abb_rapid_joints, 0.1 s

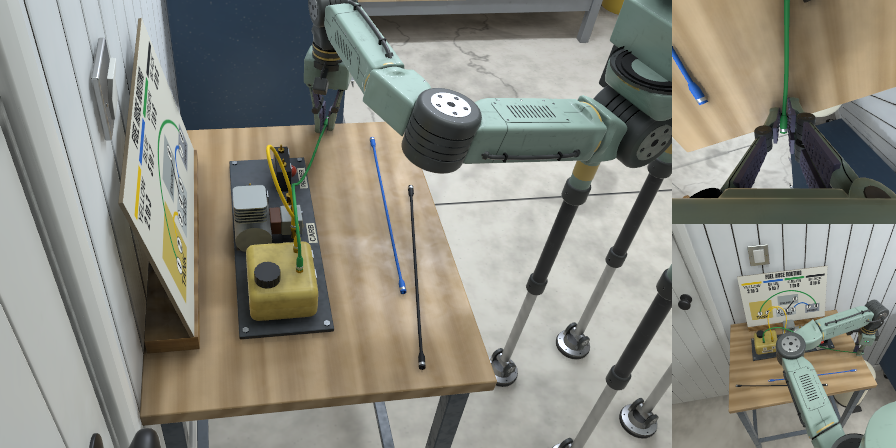R joints 0 100 88 96 -100 -91 32, 579 -395 18, 0 0 -100, 79 -61 0, 9. Torso joints 589. Base. Camera 1091 602 845, -34 -62 -70, -90 44 5
MoveAbsJ [-0.2,99.7,87.7,95.7,-99.7,-91.4,32.0], vmax, fine, tool0;
g_MoveTo 9.1;
Set_torso [589.4];
Set_base [0.0,0.0,0.0];

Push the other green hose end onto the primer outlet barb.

MoveAbsJ [-0.4,101.4,87.4,96.4,-99.7,-91.6,32.5], vmax, fine, tool0;
g_MoveTo 0.0;
Set_torso [590.7];
